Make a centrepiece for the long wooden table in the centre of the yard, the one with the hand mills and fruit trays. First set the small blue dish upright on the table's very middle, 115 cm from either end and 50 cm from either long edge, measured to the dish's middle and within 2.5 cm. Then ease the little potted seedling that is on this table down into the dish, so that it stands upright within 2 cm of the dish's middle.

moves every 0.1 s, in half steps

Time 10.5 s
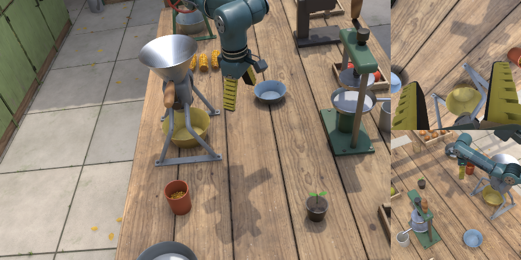C542 R504663456501600499446500416092e482615527

hold
R500506500
R500518500e500518500
R500530500e500532500
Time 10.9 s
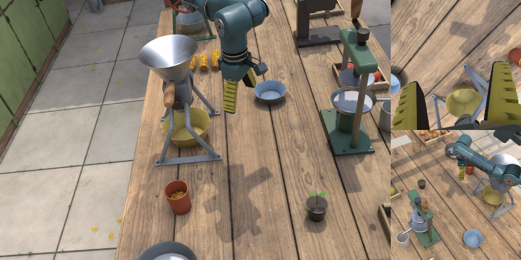C542 R504666456501600499446500416092e482617527

R500530500e500534500
R500518500e500520500
R500506500
hold
hold
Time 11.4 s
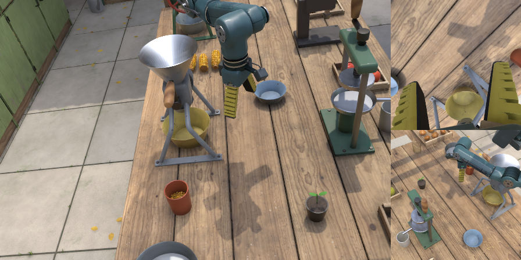C542 R504669456501600499446500416092e482621527

hold
R513508511497498497496
R531518523496496492486
R546532540495492488500
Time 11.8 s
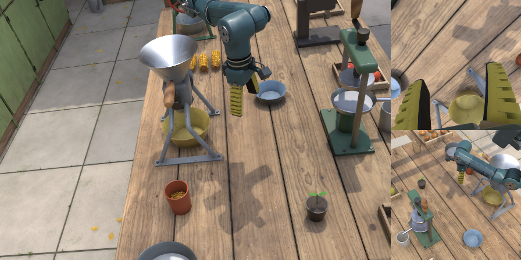C542 R508672459505600497448500415079e481622530

R556540548495492484486
R561544558499490479500
R562546562501490477484
R556550569506490477500
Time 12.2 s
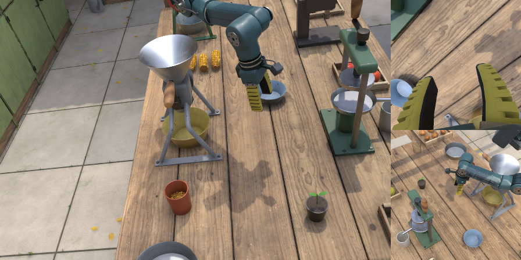C542 R522682473520598498455507411057e476626540

R549550575511488474482
R542550577516488476500
R532552582520490477480
R521550585522490478500
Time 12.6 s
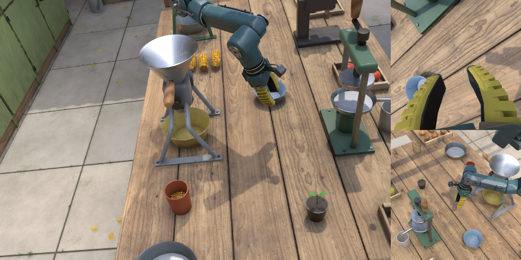C542 R530693490536593512465525410033e471628546

R511550588524490478486
R501550589526490479500
R492550588528490480500
R488546576527492481500
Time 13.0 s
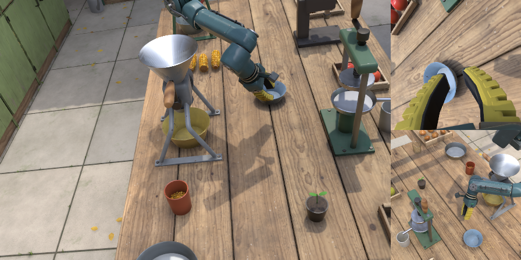C542 R530704509547582532477546414025e466630551

R488538561525494483500
R491528539520496485500
R496518520512498489500
R500508506506498494500
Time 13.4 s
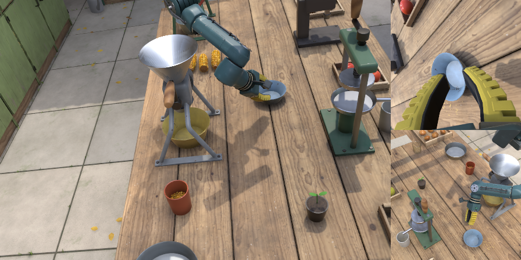C542 R529710517554573542484558420025e467632552

hold
hold
hold
R500520506
R502540513
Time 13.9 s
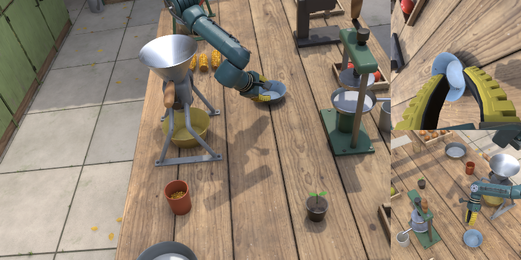C542 R529711517554572543485559421025e467633552

R505548518
R505546518
R505540518499502502500
R505534516
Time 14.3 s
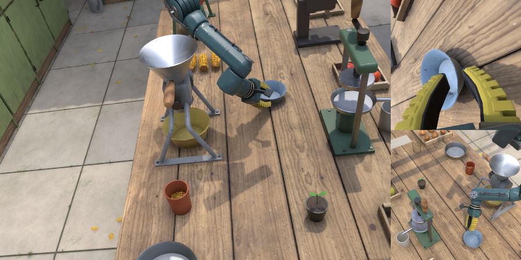C542 R530722521554572543484559421025e468636550

R503526511500500500500
R502518507e498510499
R501508504
hold
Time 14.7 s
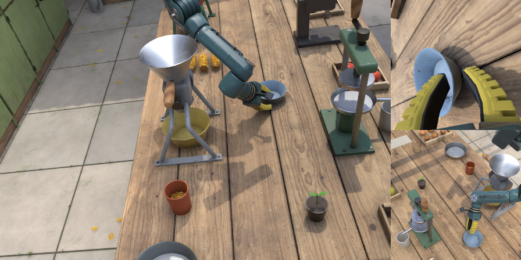C542 R530726523554572543484559421025e468638550

hold
R500500500500500500475
hold
hold
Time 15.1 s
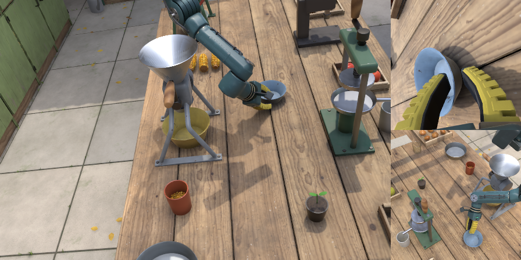C542 R530726523554572543484559421018e467638550

hold
hold
hold
hold
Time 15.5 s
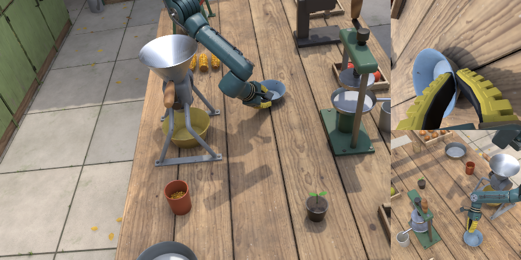C542 R530726523554573543484559421001e467638550

R500490500
R500478500
R502466501
R502458501
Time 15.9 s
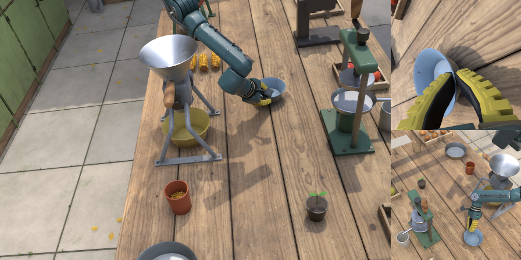C542 R530721523554573543484559421001e466636552

R500460500
R500468500
R500482500
hold
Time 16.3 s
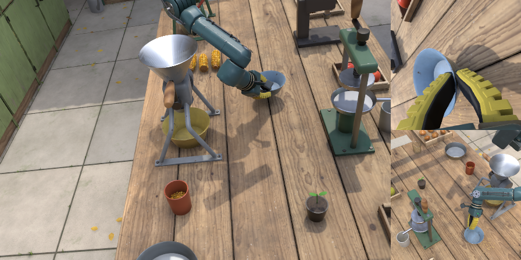C542 R530714523554573543484559421001e464634554

hold
hold
B501500497
B503500490
B505500483
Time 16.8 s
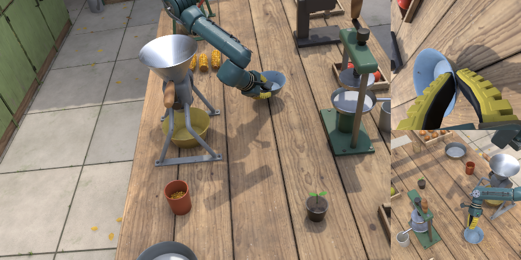C542 R530714523554573542483559421001e465634554

B507500477
B509500470
B511501464
B513501458
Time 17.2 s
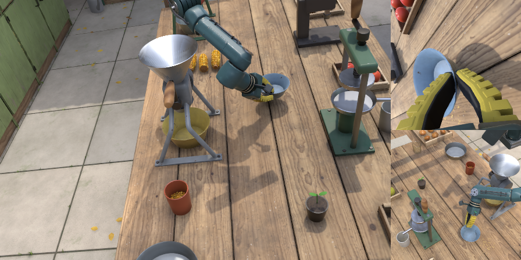C542 R532714517558572538476559423001e470634555

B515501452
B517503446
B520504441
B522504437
